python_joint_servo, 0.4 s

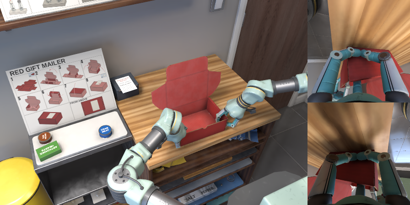R joints 105 36 -115 101 -103 55 98, 575 -115 28, 30 32 -90, -68 73 4, 9, tips 0 -11 140, 10 -2 135, -6 15 144. L joints 84 39 -82 102 -124 84 86, 568 118 30, 28 -32 -90, 69 72 -4, 9, tips 0 12 143, 9 3 139, -9 -13 142. Torso joints 287. Base. Camera -93 517 981, 66 -29 -69, -41 -91 -1
right.servo_j([1.836, 0.631, -2.000, 1.765, -1.806, 0.968, 1.704])
right.gripper.move(0.009)
right.move_thumb(0.000, -0.011, 0.140)
right.move_index(0.010, -0.002, 0.135)
right.move_middle(-0.006, 0.015, 0.144)
left.servo_j([1.465, 0.685, -1.428, 1.781, -2.170, 1.458, 1.497])
left.gripper.move(0.009)
left.move_thumb(0.000, 0.012, 0.143)
left.move_index(0.009, 0.003, 0.139)
left.move_middle(-0.009, -0.013, 0.142)
torso.move(0.287)
base.move(0.000, 0.000, 0.000)

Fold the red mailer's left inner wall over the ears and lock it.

right.servo_j([1.905, 0.648, -1.939, 1.688, -1.589, 1.089, 1.293])
right.gripper.move(0.054)
right.move_thumb(0.000, -0.037, 0.146)
right.move_index(0.031, 0.016, 0.145)
right.move_middle(-0.035, 0.022, 0.145)
left.servo_j([1.573, 0.689, -1.406, 1.710, -1.993, 1.530, 1.201])
left.gripper.move(0.060)
left.move_thumb(0.000, 0.043, 0.146)
left.move_index(0.034, -0.017, 0.146)
left.move_middle(-0.041, -0.026, 0.146)
